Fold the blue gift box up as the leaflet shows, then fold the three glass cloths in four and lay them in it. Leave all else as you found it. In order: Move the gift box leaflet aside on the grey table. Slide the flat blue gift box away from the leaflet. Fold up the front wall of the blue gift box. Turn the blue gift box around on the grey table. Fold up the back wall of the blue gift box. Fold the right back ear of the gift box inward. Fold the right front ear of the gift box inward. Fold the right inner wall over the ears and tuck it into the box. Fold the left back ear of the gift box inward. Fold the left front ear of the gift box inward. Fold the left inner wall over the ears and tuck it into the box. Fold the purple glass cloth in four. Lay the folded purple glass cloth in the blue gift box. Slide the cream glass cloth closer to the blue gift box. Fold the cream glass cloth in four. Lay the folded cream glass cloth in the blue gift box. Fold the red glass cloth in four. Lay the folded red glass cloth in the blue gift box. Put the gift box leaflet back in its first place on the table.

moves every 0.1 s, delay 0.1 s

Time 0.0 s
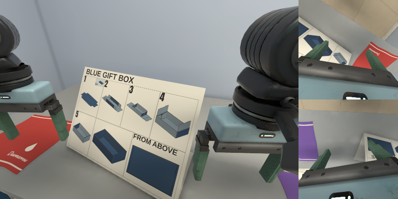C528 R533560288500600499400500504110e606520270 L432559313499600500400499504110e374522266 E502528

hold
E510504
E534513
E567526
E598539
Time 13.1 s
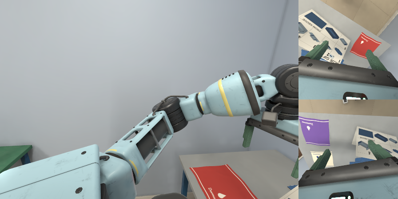C518 R594570232500600500460500592110e599548162 L573569333500600501461499592110e507547356 E566518

E350537
E346539
E351537
E366534
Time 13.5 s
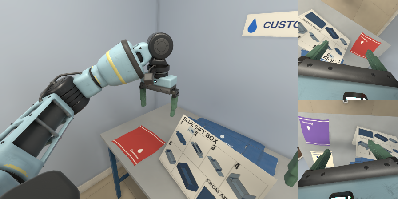C528 R572567290500600500413500550110e618545238 L494565358499600500413499550110e427543337 E529528

E389527
E420520
hold
hold
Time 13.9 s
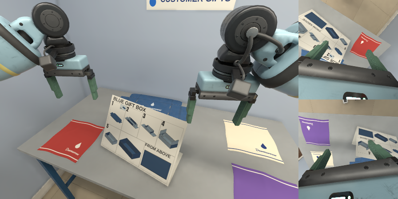C534 R536564318500600500400500505110e600542292 L435563344499600500400499505110e385541295 E503534

hold
hold
hold
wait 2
L506501500499504499500e501496500
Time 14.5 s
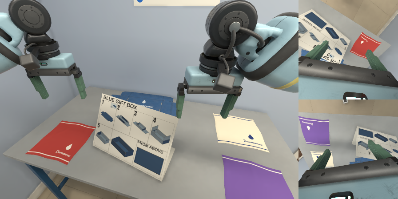C535 R532564320500600500400500501110e597542297 L431563342499600500400499501110e383540291 E500535

L512503500498508497500e502493500
L518504500498512496500e504493501
L522505500498515494500e506493503
L524506500498517494500e508494505
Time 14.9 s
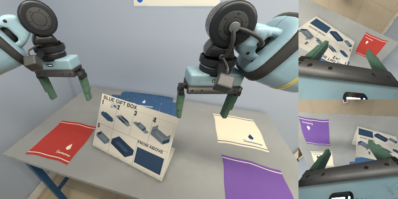C535 R532564320500600500400500501110e597542297 L437564342504600497401504515110e384538292 E500535

L524506500497517494500e509494505
L524505500497517494500e510493505
L524506500498516494500e511496506
L523507500498516494500e512501508
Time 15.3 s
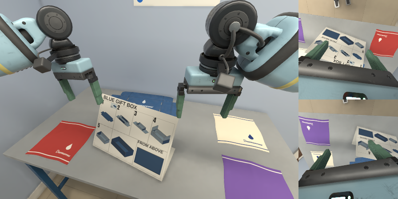C535 R532564320500600500400500501110e597542297 L447567342511599491409514540110e388535294 E500535

L523506500497517494500
L522506500497517494500
L522506500498516493500
L523506500498516494500
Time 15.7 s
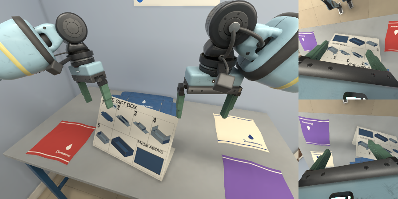C535 R532564320500600500400500501110e597542297 L457570341517597483424524560110e394537298 E500535

L523506499497516494500
L523506499497516494500
L522506500497517494500
L522505500498517494500
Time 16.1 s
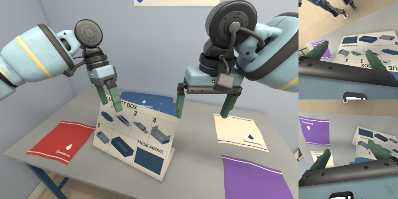C535 R532564320500600500400500501110e597542297 L467573341520594474444533576110e402540302 E500535

L522506500498516494500
L522507500498516494500e523503507
L522506500497516494500e524502506
L522505499497516494500e525500506
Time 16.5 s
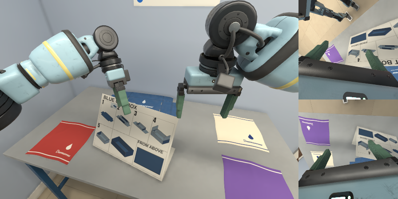C535 R532564320500600500400500501110e597542297 L477575341521591465468541586110e412543306 E500535

L522507499498517494500e526499505
L522505500498517494500e528499504
L522506500498516494500e531502503
L522507500497516494500e533505502
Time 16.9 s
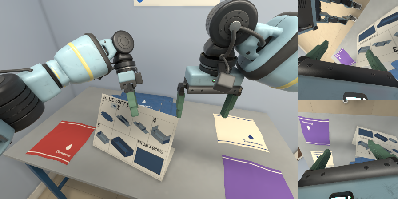C535 R532564320500600500400500501110e597542297 L487578341519588455494546588110e425542308 E500535

L520505500498516494500e534502501
L516507500498513495500
L511502500499508497500
L505502500499504499500
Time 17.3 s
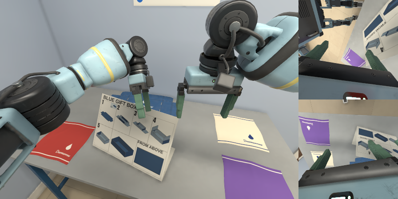C535 R532564320500600500400500501110e597542297 L494580341515584449517549586110e439544308 E500535

L501501500
L500500500
hold
hold
B502503498
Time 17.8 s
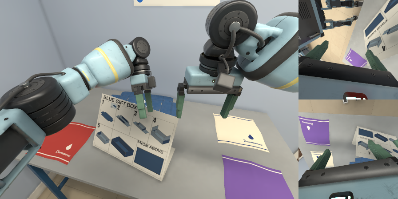C535 R532564320500600500400500501110e597542297 L495580341515584448519549585110e442544308 E500535

B506508494
B510513489
B514519484
B518524480
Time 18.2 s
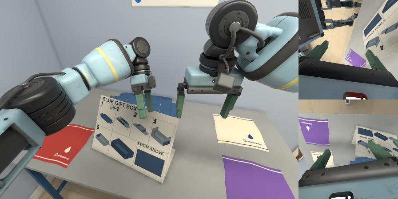C535 R532564320500600500400500501110e598542297 L495580341514584448519549585110e442544307 E500535

B521527477
B523530475
B525533473
B527534472
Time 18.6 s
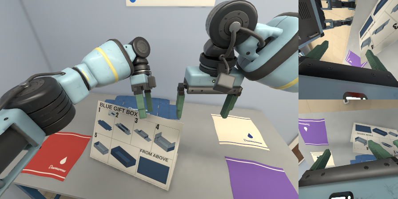C535 R532564320500600500400500501110e598542297 L495580341514584448519549585110e443544306 E500535

B527534471
B527534471
B526533472
B524531474
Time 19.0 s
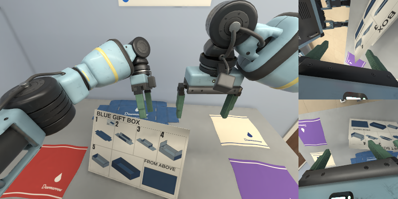C535 R532564320500600500400500501110e599542296 L495580341515584448519549585110e443544306 E500535

B522529477
B519525480
B515520483
B512516486
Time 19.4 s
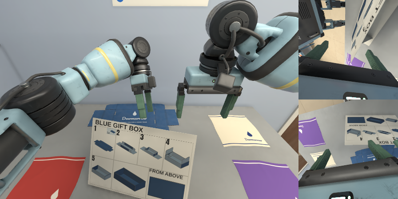C535 R532564320500600500400500501110e599542296 L495580341515584448519549585110e443544306 E500535

B508511491
hold
hold
hold
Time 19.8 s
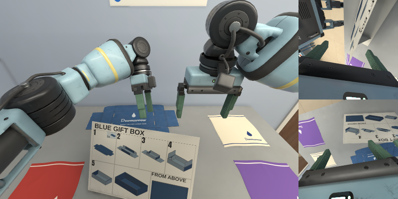C535 R532564320500600500400500501110e598542296 L495580341515584448519549585110e442544307 E500535

hold
hold
hold
hold
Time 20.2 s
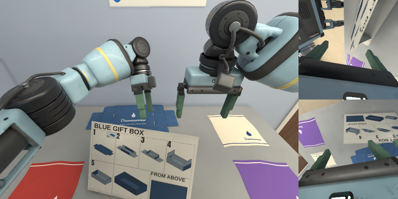C535 R532564320500600500400500501110e597542297 L495580341515584448519549585110e442544308 E500535

hold
hold
E499508
E499522
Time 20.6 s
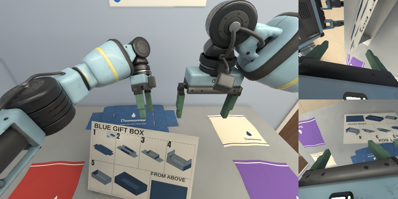C535 R532564320500600500400500501110e597542297 L495580341515584448519549585110e442544308 E500535

E500531
E500526
hold
hold
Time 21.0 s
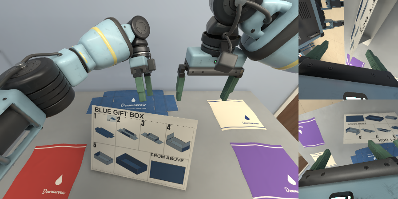C541 R532562321500600500400500501110e597540298 L495578342515584448519549585110e442542308 E500541

hold
hold
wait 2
L499505501500500500495
L497512501500500500485
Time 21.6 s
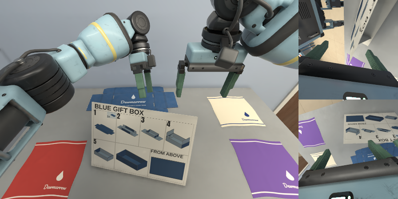C542 R532561321500600500400500501110e597539298 L495578342515584448519549585108e442542309 E500542

L495518502
L494521503500499500490
L494522503
L494522502499499500486
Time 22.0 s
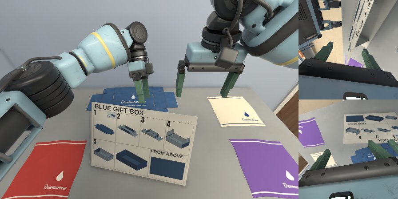C542 R532561321500600500400500501110e597539298 L493586343515584448518550585085e440546309 E500542

L495523501
L497524500500500500482
L499523498
L499522496500499500488
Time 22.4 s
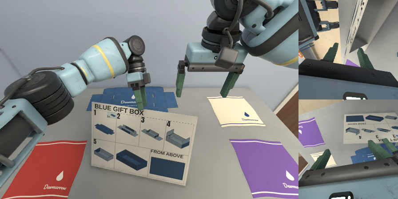C542 R532561321500600500400500501110e597539298 L491596343515584447518550585053e438552309 E500542

L500517496
L500512498e496503500
L500506499
hold
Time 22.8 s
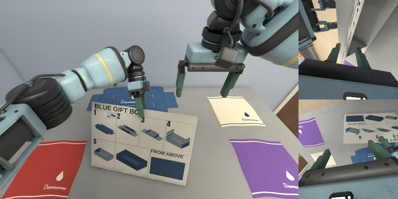C542 R532561321500600500400500501110e597539298 L491603341516584447517550585045e436556309 E500542

hold
L500499499501500500475
L500499498
hold
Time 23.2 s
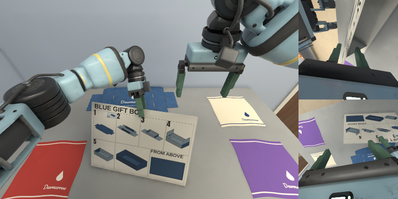C542 R532561321500600500400500501110e597539298 L491603341516584448517550585033e435555309 E500542

hold
hold
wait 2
L500499500499501500492
hold
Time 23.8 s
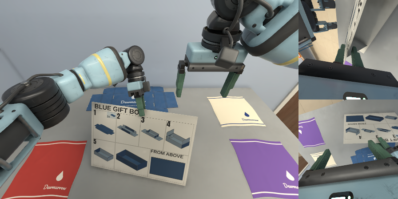C542 R532561321500600500400500501110e597539298 L491603341516584448517550585020e434555309 E500542

hold
L500500499500500500495
hold
L500501500500500500497
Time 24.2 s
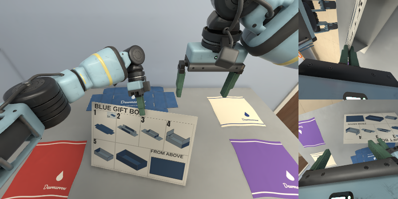C542 R532561321500600500400500501110e597539298 L491602341515584447518550585004e435555309 E500542

hold
hold
L500500500
L500498500
L500496500
